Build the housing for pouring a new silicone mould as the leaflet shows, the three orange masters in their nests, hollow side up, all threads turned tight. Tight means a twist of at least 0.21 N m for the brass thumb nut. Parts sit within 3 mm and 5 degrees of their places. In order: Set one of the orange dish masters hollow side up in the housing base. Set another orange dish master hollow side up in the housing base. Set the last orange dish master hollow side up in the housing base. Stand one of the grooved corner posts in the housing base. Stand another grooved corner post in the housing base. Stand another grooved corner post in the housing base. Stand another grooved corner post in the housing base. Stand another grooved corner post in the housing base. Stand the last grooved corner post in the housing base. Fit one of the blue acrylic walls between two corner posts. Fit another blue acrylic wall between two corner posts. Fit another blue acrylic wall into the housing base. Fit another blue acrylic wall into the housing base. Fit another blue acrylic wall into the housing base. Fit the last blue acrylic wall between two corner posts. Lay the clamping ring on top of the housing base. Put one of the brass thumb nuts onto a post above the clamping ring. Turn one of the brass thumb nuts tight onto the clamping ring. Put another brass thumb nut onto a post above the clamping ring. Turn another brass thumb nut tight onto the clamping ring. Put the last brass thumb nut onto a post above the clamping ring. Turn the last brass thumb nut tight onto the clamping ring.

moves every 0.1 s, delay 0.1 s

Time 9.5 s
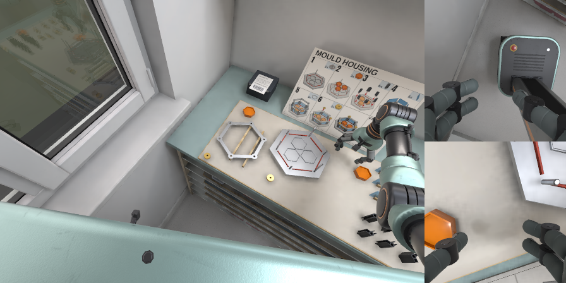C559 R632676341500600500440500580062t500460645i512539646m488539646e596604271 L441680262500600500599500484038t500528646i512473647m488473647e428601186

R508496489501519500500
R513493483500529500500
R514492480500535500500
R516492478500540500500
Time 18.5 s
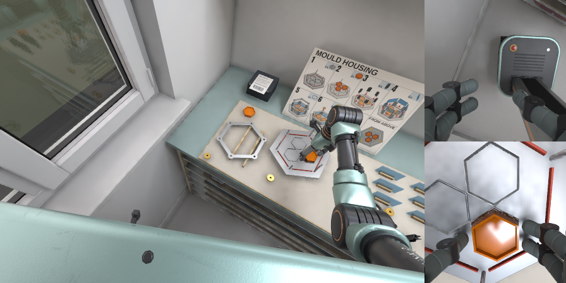C559 R596677341500600500592500539060t500461645i512538646m488538646e578618264 L441680262500600500599500484038t500528646i512473647m488473647e428601186

R499462499
R499460499
R500462499500500499500
R500474499
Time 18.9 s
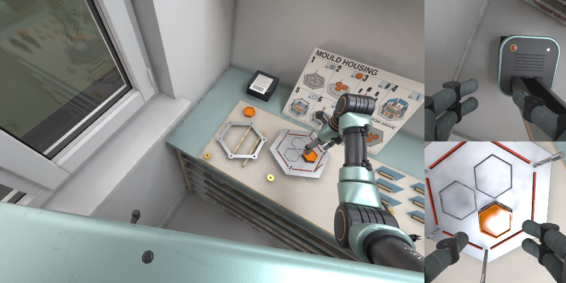C559 R596662341500600500592500539060t500461645i512538646m488538646e580617265 L441680262500600500599500484038t500528646i512473647m488473647e428601186

R500489499
hold
hold
hold
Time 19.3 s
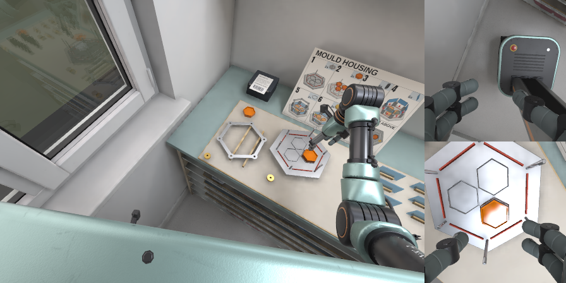C559 R596657341501600500592500539060t500461645i512538646m488538646e580616266 L441680262500600500599500484038t500528646i512473647m488473647e428601186

hold
B500500501
B503500510
B507499525
B511499542
